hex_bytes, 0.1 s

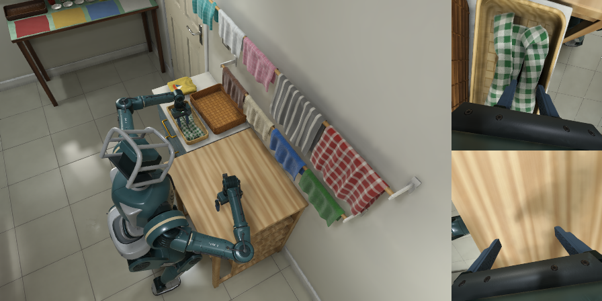R 61 1419 695, -1 100 -1, 88 1 48, 110. L -212 1460 1260, 8 99 -11, -88 1 -47, 41. Base. Camera 1510, 3 81 59, 100 -3 0

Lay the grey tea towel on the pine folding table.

8008008008008008000028037F67A9800800800A0D800800800
